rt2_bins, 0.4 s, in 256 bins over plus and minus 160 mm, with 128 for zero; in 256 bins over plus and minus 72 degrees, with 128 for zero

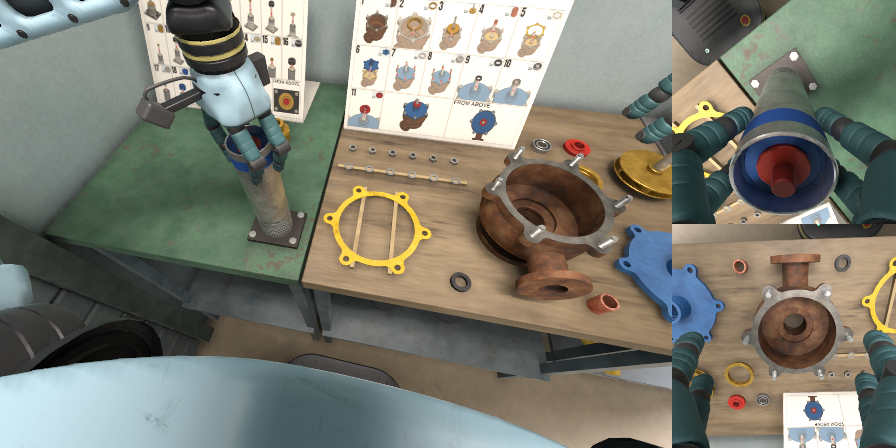R 402 -299 1120, 0 0 -100, 0 100 0, 112, tips 19 -66 131, 19 66 131, -19 66 131, -19 -66 131. L 371 186 1012, 0 0 -100, 55 83 0, 43, tips 19 29 131, 19 -30 131, -19 -30 131, -19 30 131. Base. Camera 120 14 1287, 52 11 -85, 21 -98 0

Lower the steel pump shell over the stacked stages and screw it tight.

0 128 128 128 128 128 128 0 128 128 128 128 128 128 128 128 128 128 128 128 128 128 127 128 128 37 192 128 128 128 128 128 128 128 128 128 128 128 128 128 128 128
